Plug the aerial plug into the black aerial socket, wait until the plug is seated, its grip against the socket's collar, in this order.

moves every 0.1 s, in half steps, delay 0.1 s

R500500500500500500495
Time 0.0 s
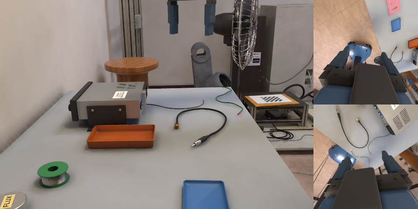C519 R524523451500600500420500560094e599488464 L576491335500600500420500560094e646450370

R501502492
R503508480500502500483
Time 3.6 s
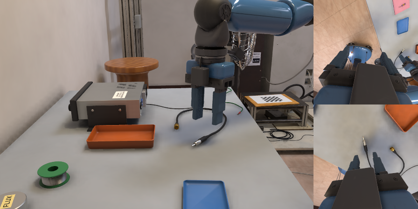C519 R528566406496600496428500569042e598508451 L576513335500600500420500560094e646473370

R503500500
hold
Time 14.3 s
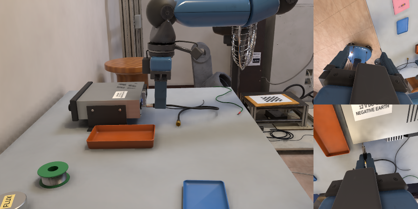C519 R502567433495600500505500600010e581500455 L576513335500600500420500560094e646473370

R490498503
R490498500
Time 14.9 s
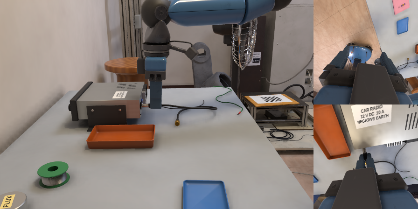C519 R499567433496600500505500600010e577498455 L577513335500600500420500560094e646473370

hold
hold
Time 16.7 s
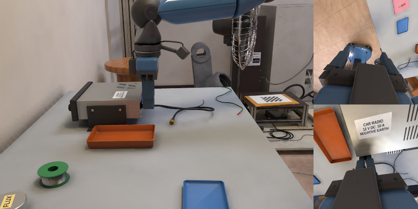C519 R495567433497600500505500600010e571493454 L577513335500600500420500560094e646473370

hold
hold
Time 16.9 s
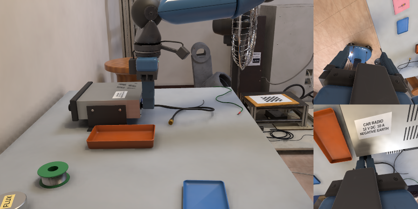C519 R495567433497600500505500600010e571493454 L577513335500600500420500560094e646473370

hold
hold
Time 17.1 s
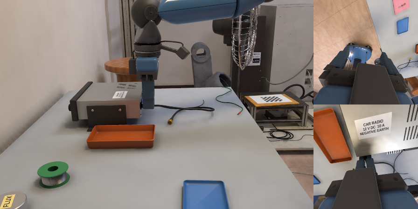C519 R495567433497600500505500600010e571493454 L577513335500600500420500560094e646473370

R488498501
R497498500
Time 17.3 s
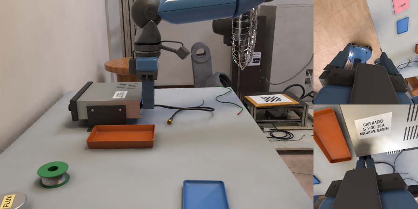C519 R495567433497600500505500600010e572494454 L577513335500600500420500560094e646473370

R502498499
R504498499
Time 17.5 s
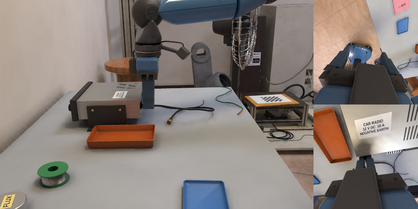C519 R494567433496600500505500600010e573495454 L576514335500600500420500560094e646473370

hold
L503498500
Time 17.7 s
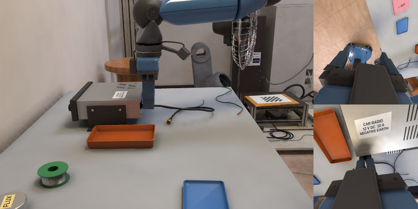C519 R494567433495600500505500600010e574496454 L576514335500600500420500560094e646473370

L504498499
hold
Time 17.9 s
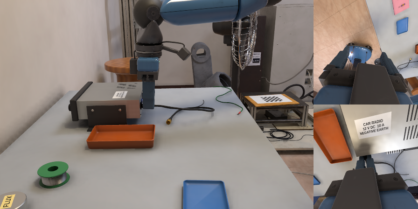C519 R494567433495600500505500600010e574496454 L576513335500600500420500560094e646473370

hold
L500500500
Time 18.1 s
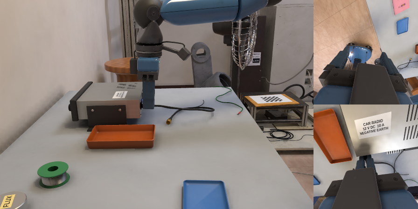C519 R494567433495600500505500600010e574496454 L576513335500600500420500560094e646473370

hold
L501498502
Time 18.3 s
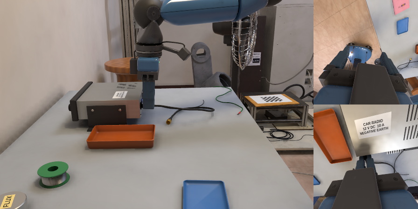C519 R494567433495600500505500600010e574496454 L576514335500600500420500560094e646473370

R504498499500500500518
R503498500
R500500500
